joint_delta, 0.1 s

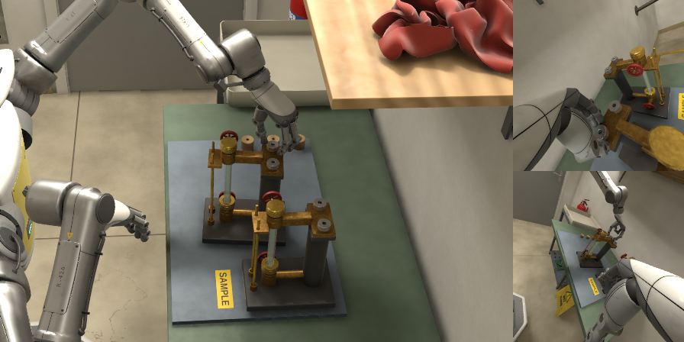R joints 43 89 15 132 -63 93 -153, 313 -260 298, 0 0 -100, 79 61 0, 104, tips 9 -10 133, 25 112 135, 7 113 135, -11 113 131. L joints 123 54 -106 102 107 -40 29, 682 54 253, 0 0 -100, -76 65 0, 34, tips 14 -26 134, 26 -76 136, 7 -76 135, -11 -43 71. Torso joints 630. Base. Camera 384 -1311 1472, 14 72 -68, 99 -14 5

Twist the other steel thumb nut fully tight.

R499499501500500501500500t500500500i500500500 L500500500500500500499496t500497500i500504500m500503500r500500500 B500500500
